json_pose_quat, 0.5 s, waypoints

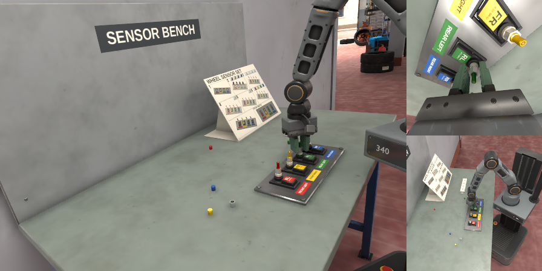R 263 -270 56, 0 1 -100, 98 -19 -1, 23. Base. Camera 794 404 435, -28 -90 -34, -93 34 -13
{"arm": {"position": [0.263, -0.270, 0.056], "rotation": [0.005, -0.771, -0.637, -0.001], "gripper": 0.023}, "base": [0.000, 0.000, 0.000]}

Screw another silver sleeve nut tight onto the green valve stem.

{"arm": {"rotation": [0.005, -0.767, -0.641, -0.001], "gripper": 0.000}}
